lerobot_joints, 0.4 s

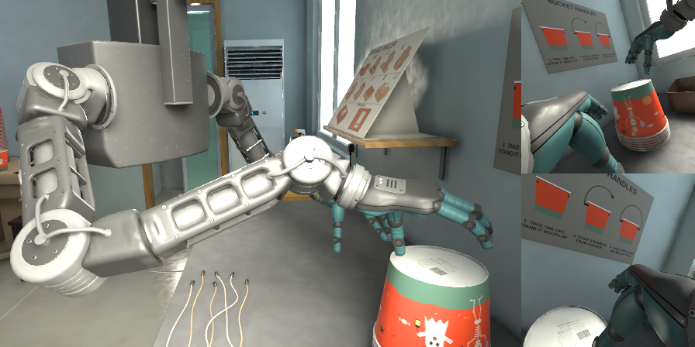R joints 42 26 -44 98 15 -51 55, 674 -50 242, 41 38 -83, 89 1 45, 96, tips 15 -12 123, 21 106 124, 4 106 125, -13 107 122. L joints 0 37 -28 125 3 -43 53, 507 120 138, 40 -38 -83, -90 2 -44, 96, tips 15 12 123, 21 -106 124, 4 -106 125, -13 -107 122. Torso joints 386. Base. Camera 729 -591 453, -55 81 -21, 83 55 -2
{"right_j1.pos": 41.8, "right_j2.pos": 25.6, "right_j3.pos": -44.3, "right_j4.pos": 98.4, "right_j5.pos": 15.0, "right_j6.pos": -51.0, "right_j7.pos": 54.8, "right_grip.pos": 100, "right_thumb_x.pos": 15.0, "right_thumb_y.pos": -12.1, "right_thumb_z.pos": 123.1, "right_index_x.pos": 21.1, "right_index_y.pos": 105.7, "right_index_z.pos": 124.2, "right_middle_x.pos": 4.0, "right_middle_y.pos": 106.3, "right_middle_z.pos": 125.3, "right_ring_x.pos": -12.5, "right_ring_y.pos": 106.7, "right_ring_z.pos": 121.6, "left_j1.pos": 0.3, "left_j2.pos": 36.5, "left_j3.pos": -27.9, "left_j4.pos": 125.3, "left_j5.pos": 2.6, "left_j6.pos": -43.1, "left_j7.pos": 53.4, "left_grip.pos": 100, "left_thumb_x.pos": 15.1, "left_thumb_y.pos": 12.0, "left_thumb_z.pos": 123.1, "left_index_x.pos": 21.1, "left_index_y.pos": -105.6, "left_index_z.pos": 124.2, "left_middle_x.pos": 4.0, "left_middle_y.pos": -106.2, "left_middle_z.pos": 125.3, "left_ring_x.pos": -12.6, "left_ring_y.pos": -106.9, "left_ring_z.pos": 121.5, "t1.pos": 385.9, "forward.pos": 0.0, "left.pos": 0.0, "turn_left.pos": 0.0}

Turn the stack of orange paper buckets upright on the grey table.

{"right_j1.pos": 41.6, "right_j2.pos": 27.1, "right_j3.pos": -44.1, "right_j4.pos": 98.8, "right_j5.pos": 16.1, "right_j6.pos": -50.2, "right_j7.pos": 54.5, "right_grip.pos": 100, "right_thumb_x.pos": 14.9, "right_thumb_y.pos": -12.0, "right_thumb_z.pos": 123.1, "right_index_x.pos": 21.1, "right_index_y.pos": 105.6, "right_index_z.pos": 124.3, "right_middle_x.pos": 3.9, "right_middle_y.pos": 106.3, "right_middle_z.pos": 125.3, "right_ring_x.pos": -12.6, "right_ring_y.pos": 106.7, "right_ring_z.pos": 121.6, "left_j1.pos": 1.7, "left_j2.pos": 35.7, "left_j3.pos": -28.5, "left_j4.pos": 123.9, "left_j5.pos": 2.9, "left_j6.pos": -43.1, "left_j7.pos": 53.0, "left_grip.pos": 100, "left_thumb_x.pos": 15.1, "left_thumb_y.pos": 12.0, "left_thumb_z.pos": 123.1, "left_index_x.pos": 21.1, "left_index_y.pos": -105.6, "left_index_z.pos": 124.2, "left_middle_x.pos": 4.0, "left_middle_y.pos": -106.2, "left_middle_z.pos": 125.3, "left_ring_x.pos": -12.6, "left_ring_y.pos": -106.9, "left_ring_z.pos": 121.5, "t1.pos": 386.0, "forward.pos": -0.1, "left.pos": 0.0, "turn_left.pos": 0.0}
